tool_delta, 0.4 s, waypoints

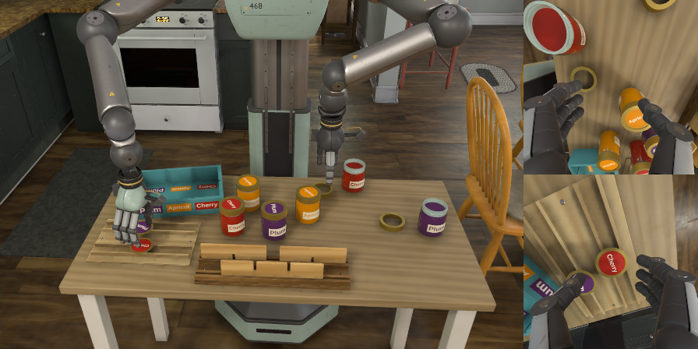R -340 830 1001, -1 100 -4, -34 -4 -94, 75, tips 0 -47 145, 23 45 147, 0 46 147, -23 45 146. L 182 768 1190, 1 100 2, -6 2 -100, 82, tips 0 51 145, 23 -49 147, 0 -49 147, -23 -49 147. Base. Camera 1703, -1 55 84, 100 2 0

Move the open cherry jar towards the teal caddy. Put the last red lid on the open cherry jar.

R503506500500500500501t500500500i500500500m500500500r500500500 L565424501498499447501t500500500i500500500m500500500r500500500 B500500500
